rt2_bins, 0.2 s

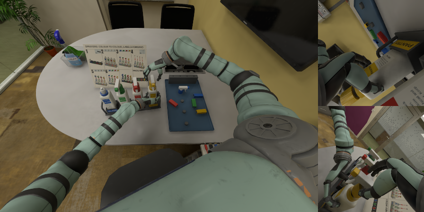R 506 -184 251, 4 17 -98, 30 94 17, 46, tips 13 10 105, 20 69 106, 5 69 105. L 505 -182 125, 83 -50 -25, 52 85 0, 50, tips 12 -8 105, 17 -70 105, 3 -70 105. Base. Head -24 53. Camera 104 -31 649, 49 -24 -84, -40 -92 3

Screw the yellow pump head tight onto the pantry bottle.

0 117 128 131 159 116 126 110 128 128 128 128 128 128 128 128 128 128 128 128 128 128 128 144 128 128 128 128 128 128 128 128 128 128 128 128 128 128
